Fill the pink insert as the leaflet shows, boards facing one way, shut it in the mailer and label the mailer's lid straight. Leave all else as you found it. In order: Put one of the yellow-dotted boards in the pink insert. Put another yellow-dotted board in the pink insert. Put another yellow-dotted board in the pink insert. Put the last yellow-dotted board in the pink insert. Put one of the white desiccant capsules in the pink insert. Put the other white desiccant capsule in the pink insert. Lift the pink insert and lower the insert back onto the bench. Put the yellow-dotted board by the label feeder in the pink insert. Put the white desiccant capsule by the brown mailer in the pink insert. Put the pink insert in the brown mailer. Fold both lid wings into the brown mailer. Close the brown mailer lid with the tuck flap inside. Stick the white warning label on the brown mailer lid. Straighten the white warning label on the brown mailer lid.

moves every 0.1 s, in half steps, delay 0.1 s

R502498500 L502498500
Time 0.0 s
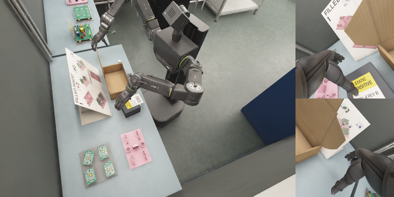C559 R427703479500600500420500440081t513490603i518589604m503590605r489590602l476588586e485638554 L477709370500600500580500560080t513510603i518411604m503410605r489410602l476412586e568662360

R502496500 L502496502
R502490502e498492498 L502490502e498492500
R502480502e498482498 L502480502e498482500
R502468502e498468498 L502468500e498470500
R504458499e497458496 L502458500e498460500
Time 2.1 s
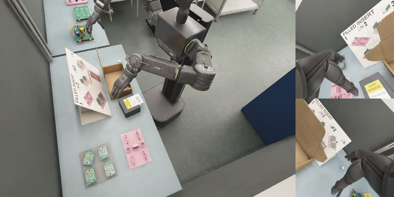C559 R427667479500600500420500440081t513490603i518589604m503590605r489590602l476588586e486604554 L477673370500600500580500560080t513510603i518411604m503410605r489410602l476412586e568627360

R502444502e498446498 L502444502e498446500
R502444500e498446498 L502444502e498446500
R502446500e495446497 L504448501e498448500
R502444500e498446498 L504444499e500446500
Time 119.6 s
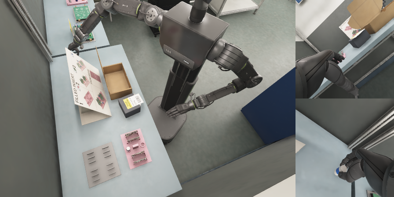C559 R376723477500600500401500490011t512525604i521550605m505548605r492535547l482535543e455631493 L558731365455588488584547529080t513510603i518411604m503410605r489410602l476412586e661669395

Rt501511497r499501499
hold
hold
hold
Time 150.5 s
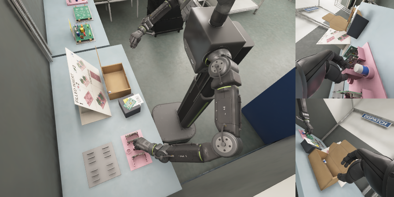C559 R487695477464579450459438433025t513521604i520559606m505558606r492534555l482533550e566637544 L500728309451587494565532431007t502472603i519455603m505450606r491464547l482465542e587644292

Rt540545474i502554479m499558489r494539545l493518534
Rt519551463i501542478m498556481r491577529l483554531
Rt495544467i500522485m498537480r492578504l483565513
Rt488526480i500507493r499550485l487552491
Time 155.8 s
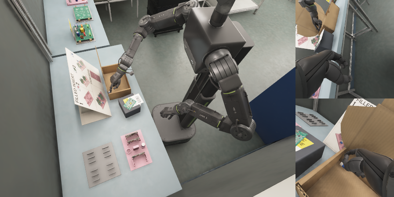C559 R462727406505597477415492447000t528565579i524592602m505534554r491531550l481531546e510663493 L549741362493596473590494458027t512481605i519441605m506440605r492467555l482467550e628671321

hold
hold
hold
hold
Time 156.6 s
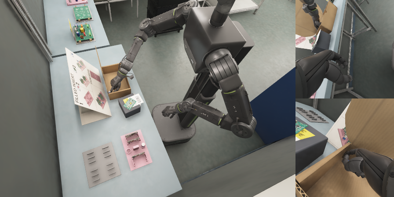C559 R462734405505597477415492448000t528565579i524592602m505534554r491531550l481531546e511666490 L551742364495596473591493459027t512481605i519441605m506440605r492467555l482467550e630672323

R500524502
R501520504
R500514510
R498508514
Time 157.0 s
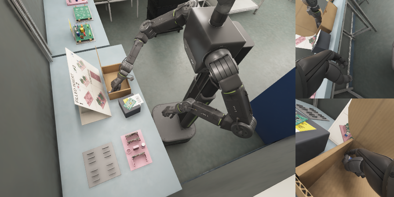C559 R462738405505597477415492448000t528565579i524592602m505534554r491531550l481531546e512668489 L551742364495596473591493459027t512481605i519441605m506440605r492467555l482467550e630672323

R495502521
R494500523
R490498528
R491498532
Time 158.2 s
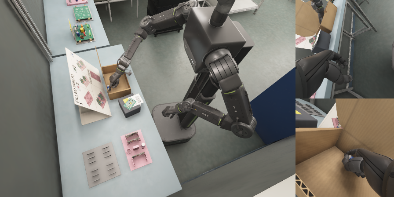C559 R457740418505597477415491448000t528565579i524592602m505534554r491531550l481531546e512664495 L551742364495596473591493459027t512481605i519441605m506440605r492467555l482467550e630672323

R509460493
R514442488
R518422485e492470524
R526408482e490464528
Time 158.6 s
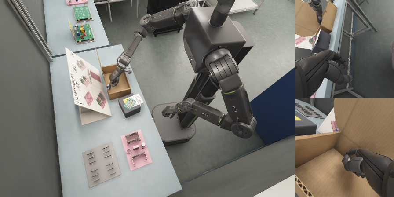C559 R458734418504597477415491448000t528565579i524592602m505534554r491531550l481531546e512663498 L551742364495596473591493459027t512481605i519441605m506440605r492467555l482467550e630672323

R537398478e492464530
R551396474e494468527
R560394470
R564400472
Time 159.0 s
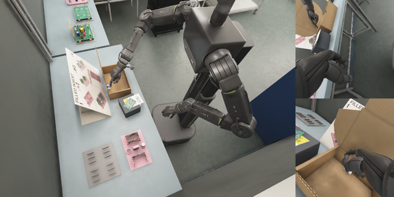C559 R463719414504597477415491448000t528565579i524592602m505534554r491531550l481531546e511657503 L551742364495596473591493459027t512481605i519441605m506440605r492467555l482467550e630672323

R549426478
hold
hold
hold
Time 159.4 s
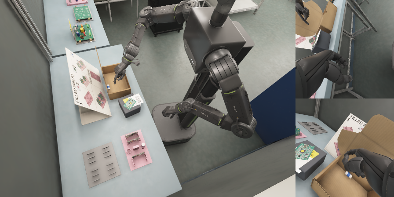C559 R471706410504597477415491448000t528565579i524592602m505534554r491531550l481531546e510654505 L551742364495596473591493459027t512481605i519441605m506440605r492467555l482467550e630672323

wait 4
R502498500
hold
hold
R502500500t500499502
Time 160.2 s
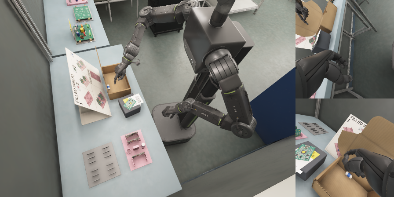C559 R471706410505597477415491448000t528565579i524592602m505534554r491531550l481531546e510654505 L551742364495596473591493459027t512481605i519441605m506440605r492467555l482467550e630672323

Rt499487513i498499501m500499510r500499504
Rt495462526i496498502m499509534r500497520l501497511
Rt489440524i494497502m499535548r498522548l500505533
Rt488438513m498554540r498553548l497533544
Rt489456501m499548520r498556532l493558529
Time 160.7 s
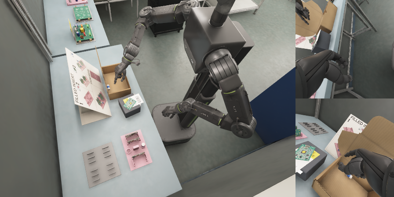C559 R471706410505597477415491448034t521523606i520590604m503549596r491535585l480529568e510654504 L551742364495596473591493459027t512481605i519441605m506440605r492467555l482467550e630672323

Rt494476496m500526503l497549510
Rm500511499r500516498
Rr500509498l500510495
Rr500506499l499506497
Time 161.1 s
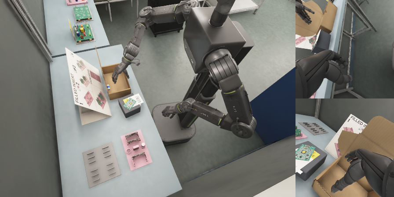C559 R471706410505597477415491448081t513491604i518589604m503587605r489584603l477582589e510654504 L551742364495596473591493459027t512481605i519441605m506440605r492467555l482467550e630672323

R508498487502496502500t499510501i500490501m500493500r500495500l499496502
R516498459507488503500t500516501i500484501m500488500r500488500l500493504
R524498434509480505500t500516501i500485501m500488500l500492504
R528498417511474504500t500513500i500487500m500488500r500489500l501491503
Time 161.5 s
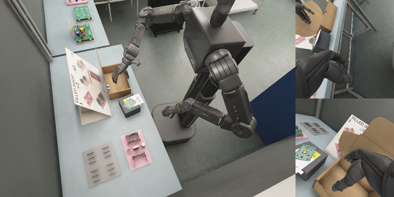C559 R472706407505598479417492445066t513501604i518577605m503581605r489581602l477581589e508655500 L551742364495596473591493459027t512481605i519441605m506440605r492467555l482467550e630672323

R529498413513474506500t500513500i500487500m500488500r500488500l500488502e465496420
R529498411513474506500t500514500i500488500m500488500r500488500
R531498412515474506500t500513500i500488500m500488500r500488500l500489500
R531496412513472506500i500495500m500488500r500488500l500490500
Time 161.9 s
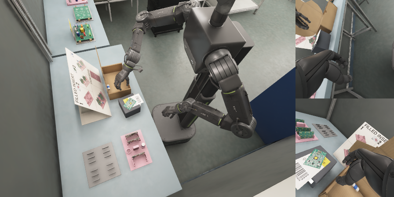C559 R476706394504599485425494434039t513514604i518564605m503568605r489569602l477569592e504655491 L551742364495596473591493459027t512481605i519441605m506440605r492467555l482467550e630672323

R531496412513472506500t500502500i500495500m500495500r500495500l500495500
R531498414513474506500t500502500m500495500r500495500l500496500
R530502418513474506500t500502499i500496499m500500499l500497500e488486409
R527506425511476506500t500501500i500499500m500498500l500498500
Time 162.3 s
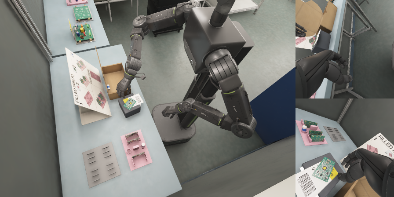C559 R480706380503600494436497423024t513521604i518557605m503559605r489559602l477561592e500654476 L551742364495596473591493459027t512481605i519441605m506440605r492467555l482467550e630672323

R521516440509482505500t500502500i500498500l500499500
R516526461507488503500t500506499i500497500m500498500
R509534480t500501500i499500500m501500500
R505538495t500498500i500502500m500499500
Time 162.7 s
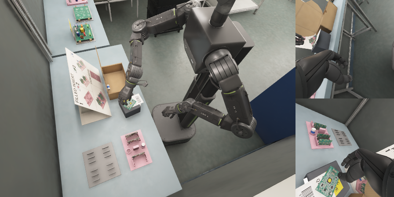C559 R484708369501600500445501416019t513524604i518554605m503557605r489557602l477559592e500653464 L551742364495596473591493459027t512481605i519441605m506440605r492467555l482467550e630672323

R502532500
hold
hold
hold
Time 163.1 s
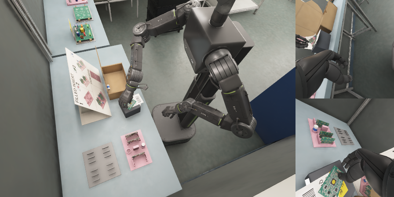C559 R484714368501600501446501416021t513522604i518556605m503556605r489557602l477559592e501655462 L551742364495596473591493459027t512481605i519441605m506440605r492467555l482467550e630672323

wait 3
R501498504
hold
R501498504
hold
hold
R503508504494500503500
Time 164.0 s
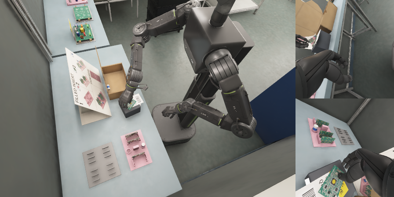C559 R484714369501600501446501416021t513522604i518556605m503556605r489557602l477559592e501655462 L551742364495596473591493459027t512481605i519441605m506440605r492467555l482467550e630672323

R503518506493500505500
R503524506491500505500
R505522505493498505500
R503518504
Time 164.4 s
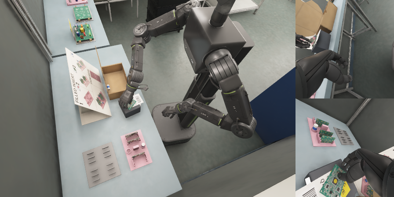C559 R484717369498600497446497416021t513522604i518556605m503556605r489557602l477559592e502657463 L551742364495596473591493459027t512481605i519441605m506440605r492467555l482467550e630672323

R503516504
hold
R502506502
hold
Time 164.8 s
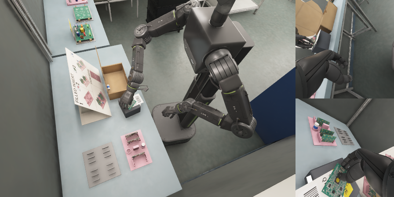C559 R484719369497600496447495415021t513522604i518556605m503556605r489557602l477559592e503659464 L551742364495596473591493459027t512481605i519441605m506440605r492467555l482467550e630672323

hold
Rt500502501i500498500m500497500r500496500l500497500
Rt500504500i500496500m500495500r500494500l500495500
Ri500496500m500495500l500494500
Rt500505500i500495500m500495500r500494500l500494500
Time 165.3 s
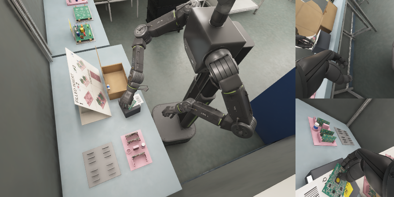C559 R484719369497600496447495415016t512524604i518553605m503552605r489552602l477554592e503659464 L551742364495596473591493459027t512481605i519441605m506440605r492467555l482467550e630672323

Ri500495500m500499500r500494500l500494500
Rt500505500i500495500r500494500l500494500
Rt500506500i500501500r500494500l500494500
Rt501507500l501495500
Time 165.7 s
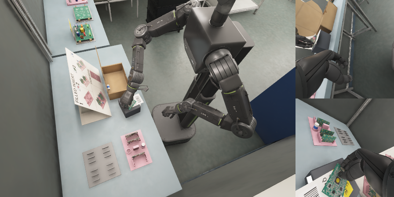C559 R484719369497600496447495415012t512526605i518550606m503551606r489546603l476548592e503659464 L551742364495596473591493459027t512481605i519441605m506440605r492467555l482467550e630672323

Rt501504499i499496499m500499500r500499499l501498500
Rt501507497i499493498m500497499
hold
Rt501507498i500493499m500496499r500499500l500499500
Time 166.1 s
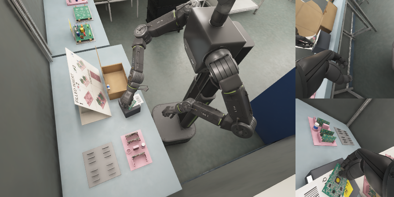C559 R484719369497600496447495415009t512528605i517550605m503551605r489544602l477545592e503659464 L551742364495596473591493459027t512481605i519441605m506440605r492467555l482467550e630672323

hold
Ri500495499
hold
hold
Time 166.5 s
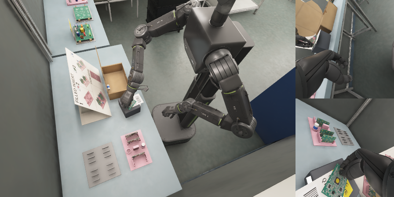C559 R484719369497600496447495415003t513531604i517546605m503549605r489543602l477544592e503659464 L551742364495596473591493459027t512481605i519441605m506440605r492467555l482467550e630672323

Rt501504499
Rt500502500i500500499m501500500r500502501l499503500
Rt500498500i500504500m500502500r500507501l501504499
Rt500495500i500507500m500504500r500507500l500510500
Rt500494501i500507501m500504500r500507499l500508500
Rt500492501i500507501m500504500r500506500l500506500
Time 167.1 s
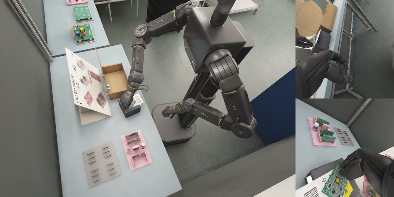C559 R484719369497600496447495415006t513531603i517549604m503551605r489549602l477550592e503659464 L551742364495596473591493459027t512481605i519441605m506440605r492467555l482467550e630672323

Rt500492502m500501500r500504500l500503500
Rt500491502i500501500
Rt500490502i500499500
Rt500490502
Rt500489502
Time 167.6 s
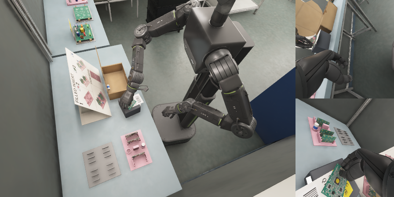C559 R484719369497600496447495415011t513529603i517554605m503553605r489553602l477555592e503659464 L551742364495596473591493459027t512481605i519441605m506440605r492467555l482467550e630672323

Rt500492502
hold
R501502504502500498500
R500500502507500495500
R500500502509500495500t500495501
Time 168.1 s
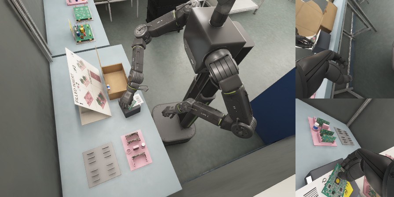C559 R484719369498600497447496415016t513524605i517553605m503553605r489553602l477555592e503659464 L551742364495596473591493459027t512481605i519441605m506440605r492467555l482467550e630672323

hold
R502500502504500497500t499498500
hold
Rt499500500
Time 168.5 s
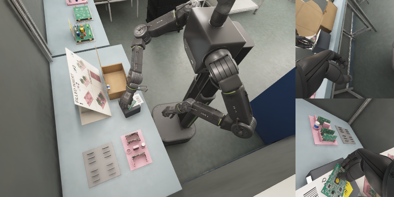C559 R484719369500600501447501415018t513522605i517553605m503553605r489553602l477555592e503658462 L551742364495596473591493459027t512481605i519441605m506440605r492467555l482467550e630672323

hold
Rt500504499i500498500m500498500r500498500l500499500
Rt500506499m500499500
Rt501507499r500499500
Rl500499500
Ri500499499r500495500l500494500
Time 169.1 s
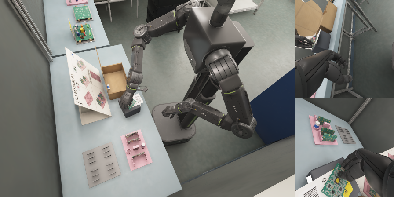C559 R484719369501600501447501415013t513527605i517552605m503552605r489552602l477554592e503658462 L551742364495596473591493459027t512481605i519441605m506440605r492467555l482467550e630672323

Rt500503499i500498499m500499500
Rr500495500
hold
Ri500498500
R504498501500498500500
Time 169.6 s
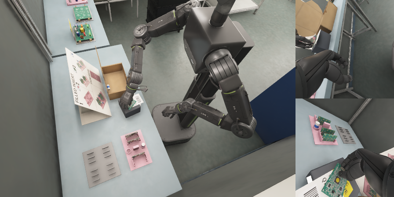C559 R484719369501600501447501415011t513528604i517551605m503552605r489546602l477548592e503658462 L551742364495596473591493459027t512481605i519441605m506440605r492467555l482467550e630672323

R508498499500490500500
R512498496500484500500e493488495
R514500496500480500500e493486495
R513500494500480500500
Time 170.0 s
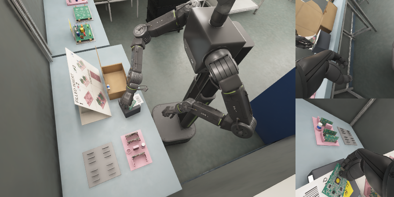C559 R485719368500600501452501412010t512528604i518551605m503552605r489546602l477548592e502657462 L551742364495596473591493459027t512481605i519441605m506440605r492467555l482467550e630672323

R513500494500480500500
R515498494500480500500
R515498494500478500500t501502500
R513498494500482500500r500506500l500505500
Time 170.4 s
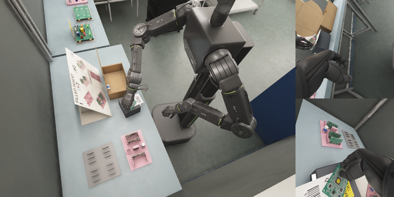C559 R487719367500600501462501408009t512529604i517550605m503552605r489546602l477548592e501655461 L551742364495596473591493459027t512481605i519441605m506440605r492467555l482467550e630672323

hold
Rt501500500
Ri500501500
hold
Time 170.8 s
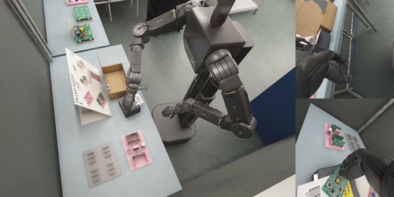C559 R488719366500600501468501405008t512530604i517550605m503552605r489552602l477553592e501654460 L551742364495596473591493459027t512481605i519441605m506440605r492467555l482467550e630672323

Rt500499500
hold
Rt500498500i500501500l500501500
Rt500497500i500502500m500501500r500501500l500502500
Rt500496500i500503500m500502500r500502500l500503500
hold
R499500504500506500500
R494500503500514500500m500501500
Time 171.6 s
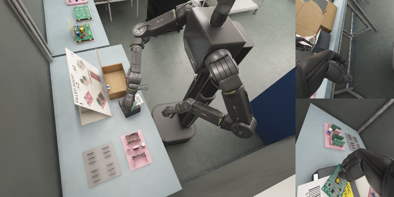C559 R488719366500600501468501405015t512525604i518553605m503553605r489554602l477556592e501654460 L551742364495596473591493459027t512481605i519441605m506440605r492467555l482467550e630672323

R492500503500518500500
R492502503500518500500
hold
hold
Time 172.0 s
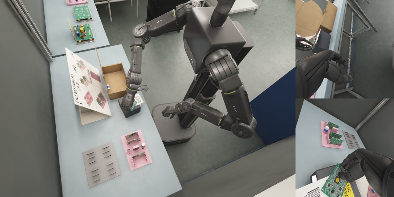C559 R487719366501600501461501408016t512525604i518554605m503554605r489554602l477556592e502656460 L551742364495596473591493459027t512481605i519441605m506440605r492467555l482467550e630672323

hold
Rt500502500
hold
hold
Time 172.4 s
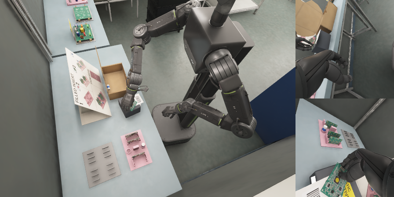C559 R487719366501600501458501409016t512525604i518554605m503554605r489554602l477556592e502656460 L551742364495596473591493459027t512481605i519441605m506440605r492467555l482467550e630672323

Ri500499500m500499500r500495500l500494500
hold
Rr500495500
hold
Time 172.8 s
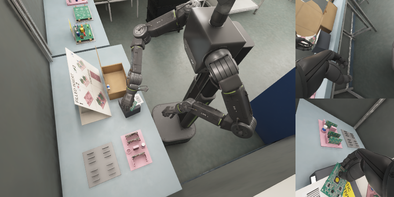C559 R487719367501600501458501409015t513526604i518553605m503553605r489551602l476552592e502656460 L551742364495596473591493459027t512481605i519441605m506440605r492467555l482467550e630672323

R504500501500496500500t500502500
R506500499500490500500
R510500496500484500500i500499500
R512500496500482500500m500499500r500499500l500499500
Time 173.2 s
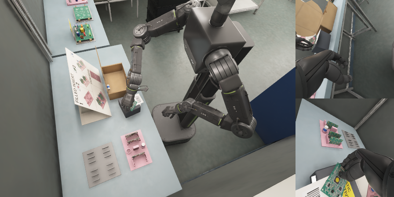C559 R487719366501600501461502408014t512526604i518553605m503553605r489548602l477550592e502656460 L551742364495596473591493459027t512481605i519441605m506440605r492467555l482467550e630672323

R514500496500480500500i500498500
R516500496500480500500t501502500
R516500496500478500500m500499500r500499500
R516500496500478500500t501502500i500499500l500499500
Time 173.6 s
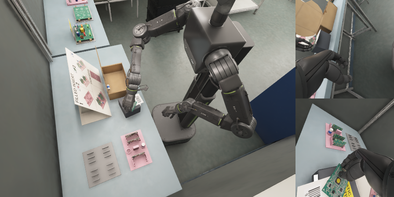C559 R489719365500600502471502404012t511527604i517552605m503552605r489548602l476549592e501655459 L551742364495596473591493459027t512481605i519441605m506440605r492467555l482467550e630672323

R513500494498478500500t502503500m500498500r500499500e495486491
R513500494498480500500t502503499i500499500r500499500l500499500
R513500494500480500500i500499500r500499500l500499500
R514498496500478500500i500499500r500505500l501505500
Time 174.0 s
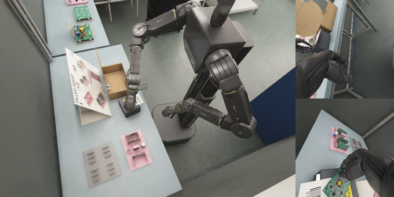C559 R491719364500600501483501401009t512529604i517551605m503550605r489546602l476548592e501653458 L551742364495596473591493459027t512481605i519441605m506440605r492467555l482467550e630672323

R514498496500478500500t500498501i500501500m500501500l500505500
R514498496500478500500i500501500
R512498498500482500500t500498501l500502500
hold
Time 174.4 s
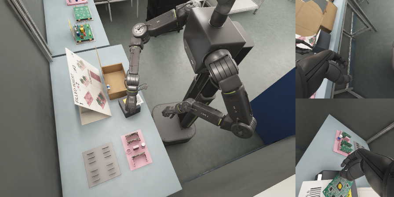C559 R493719363500600502495502400010t512528604i517551605m503551605r489551602l476553592e500652456 L551742364495596473591493459027t512481605i519441605m506440605r492467555l482467550e630672323

hold
hold
hold
R499490504
R495482507502500502500
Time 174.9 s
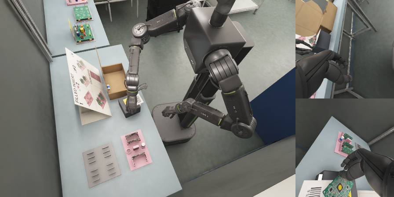C559 R493719363500600502499502400011t512528605i517551605m503551605r489552602l477553592e500652456 L551742364495596473591493459027t512481605i519441605m506440605r492467555l482467550e630672323

R484480517503500506500
R473486524505500509500
R466492530508502511500
R463494532508502511500
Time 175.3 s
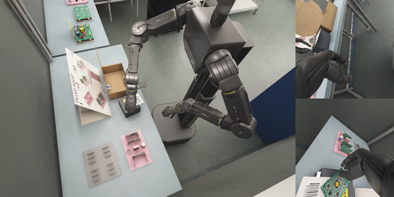C559 R491717365498600503499503400011t512528605i517551605m503551605r489552602l477553592e499650457 L551742364495596473591493459027t512481605i519441605m506440605r492467555l482467550e630672323

R466500530508500511500
R472504527507500509500
R481510519
R492512511
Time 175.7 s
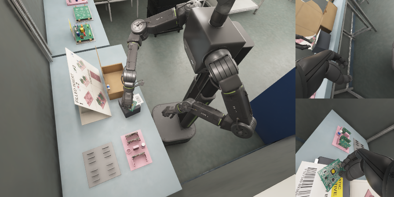C559 R485717369492599508498507400011t512528605i517551605m503551605r489552602l477553592e498648459 L551742364495596473591493459027t512481605i519441605m506440605r492467555l482467550e630672323

R502512502500500502500
R510506496
R515502494
R517500493
